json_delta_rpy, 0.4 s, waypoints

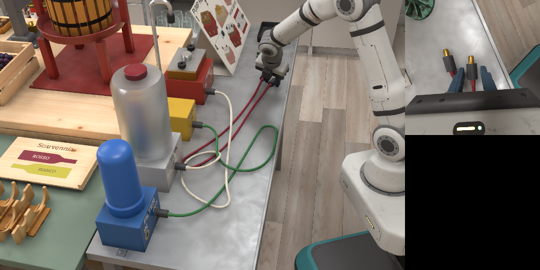R 254 -503 859, -18 -34 -92, -69 72 -13, 32. Base. Camera 773 873 1846, -13 -75 -65, -97 22 -6

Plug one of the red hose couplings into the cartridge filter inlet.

{"arm": {"position": {"x": 0.0, "y": -0.2, "z": 0.1}, "rotation": {"roll": -0.1, "pitch": 0.0, "yaw": 0.0}, "grip": 0.02}}
